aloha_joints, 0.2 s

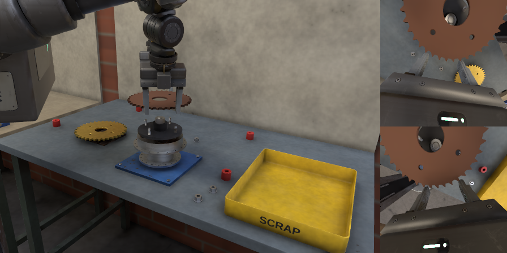R joints 107 12 -99 122 -67 6 119, 408 -30 215, 2 17 -98, 99 -13 0, 71. L joints 113 32 -110 125 -62 12 85, 434 164 215, -3 -18 -98, -99 14 0, 71. Torso joints 751. Base. Camera 246 -795 471, 28 89 -36, 96 -29 3
[1.966, 0.563, -1.925, 2.175, -1.086, 0.218, 1.482, 0.64, 1.869, 0.208, -1.731, 2.127, -1.177, 0.113, 2.078, 0.64, 0.751, 0.000, 0.000, 0.000]

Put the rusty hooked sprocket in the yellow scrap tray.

[1.963, 0.565, -1.912, 2.175, -1.066, 0.224, 1.488, 0.64, 1.866, 0.210, -1.720, 2.124, -1.160, 0.099, 2.081, 0.64, 0.751, 0.000, 0.000, 0.000]
